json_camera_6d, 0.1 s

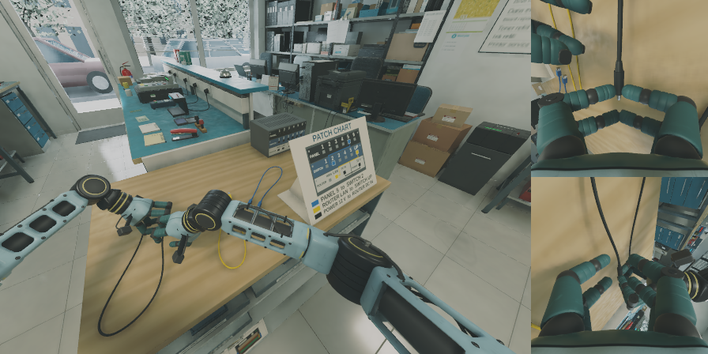R -273 165 512, -73 43 54, -69 -47 -56, 23, tips 19 -20 131, 19 19 131, -19 19 131, -19 -19 131. L -314 153 594, 59 54 60, -77 60 23, 5, tips 19 10 109, 19 -11 109, -19 -6 107, -19 6 107. Base. Camera 1357, 0 -80 -60
{"right": {"position": [-0.273, 0.165, 0.512], "rotation": [-0.015, 0.776, -0.631, -0.687, -0.466, -0.557], "gripper": 0.023, "thumb": [0.019, -0.020, 0.131], "index": [0.019, 0.019, 0.131], "middle": [-0.019, 0.019, 0.131], "ring": [-0.019, -0.019, 0.131]}, "left": {"position": [-0.314, 0.153, 0.594], "rotation": [0.236, 0.596, -0.767, -0.769, 0.597, 0.227], "gripper": 0.005, "thumb": [0.019, 0.010, 0.109], "index": [0.019, -0.011, 0.109], "middle": [-0.019, -0.006, 0.107], "ring": [-0.019, 0.006, 0.107]}, "base": [0.000, 0.000, 0.000]}

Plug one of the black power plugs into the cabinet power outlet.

{"right": {"position": [-0.277, 0.169, 0.511], "rotation": [-0.015, 0.775, -0.632, -0.687, -0.467, -0.557], "gripper": 0.023, "thumb": [0.019, -0.020, 0.131], "index": [0.019, 0.020, 0.131], "middle": [-0.019, 0.020, 0.131], "ring": [-0.019, -0.019, 0.131]}, "left": {"position": [-0.309, 0.151, 0.587], "rotation": [0.238, 0.598, -0.766, -0.698, 0.653, 0.293], "gripper": 0.000, "thumb": [0.019, 0.006, 0.107], "index": [0.019, -0.006, 0.106], "middle": [-0.019, -0.003, 0.106], "ring": [-0.019, 0.003, 0.106]}, "base": [0.000, 0.000, 0.000]}
